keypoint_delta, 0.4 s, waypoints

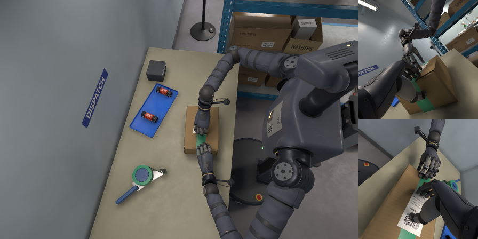R 70 1039 435, -1 99 14, -17 14 -98, 60, tips 15 10 124, 21 84 126, 4 85 125, -13 85 122, -27 87 109. L 75 1070 305, -7 70 71, 6 72 -70, 45, tips 15 -17 124, 21 -77 125, 4 -78 125, -12 -78 121, -28 -80 109. Base. Camera 1164, -6 91 42, 100 7 0

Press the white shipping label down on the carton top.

R457503510516499502516500493t500499501i500503500m500500500r500500500l500500500 L499503500500491508502514488t500500500i500503500m500506499 B500500500
